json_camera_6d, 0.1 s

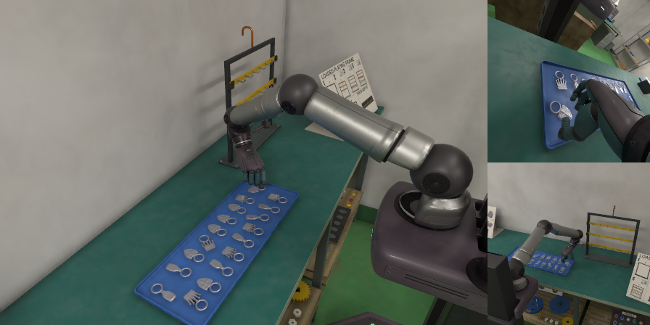R 41 75 1163, 2 85 53, 44 47 -76, 23, tips 17 20 106, 17 73 107, 6 44 74, -10 40 66, -22 39 60. Base. Camera 1496, -1 -84 -54
{"arm": {"position": [0.041, 0.075, 1.163], "rotation": [0.899, -0.248, 0.362, 0.438, 0.473, -0.764], "gripper": 0.023, "thumb": [0.017, 0.020, 0.106], "index": [0.017, 0.073, 0.107], "middle": [0.006, 0.044, 0.074], "ring": [-0.010, 0.040, 0.066], "little": [-0.022, 0.039, 0.060]}, "base": [0.000, 0.000, 0.000]}

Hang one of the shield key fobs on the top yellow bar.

{"arm": {"position": [0.040, 0.081, 1.166], "rotation": [0.906, -0.240, 0.348, 0.422, 0.477, -0.771], "gripper": 0.023, "thumb": [0.016, 0.020, 0.106], "index": [0.016, 0.073, 0.107], "middle": [0.006, 0.044, 0.075], "ring": [-0.010, 0.040, 0.066], "little": [-0.021, 0.039, 0.060]}, "base": [0.000, 0.000, 0.000]}
